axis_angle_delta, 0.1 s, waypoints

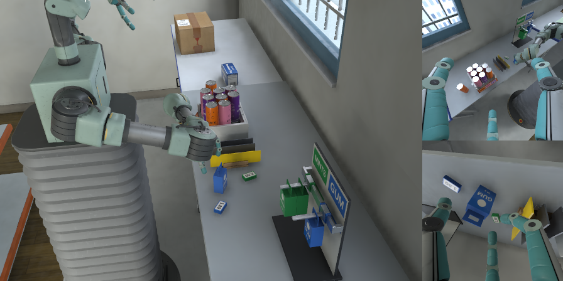R 445 -11 117, 46 -21 -86, 42 91 0, 74, tips 0 -85 145, 21 12 147, -21 12 147. L 228 379 549, 70 -42 -58, -26 -90 34, 142, tips 0 82 147, 71 -41 147, -71 -41 147. Base. Camera 347 -1238 1047, 7 82 -57, 99 -11 -4

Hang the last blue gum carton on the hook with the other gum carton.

right position: 2.7 -1.7 -5.3; rotation: 0.56 0.01 -0.83 0.2; gripper: 7.4; thumb: 0.0 0.0 0.0; index: -0.1 0.0 0.0; middle: 0.1 0.0 0.0
left position: 0.0 0.0 0.0; rotation: 0.81 -0.59 0.05 0.1
base: 0.0 -0.1 0.0
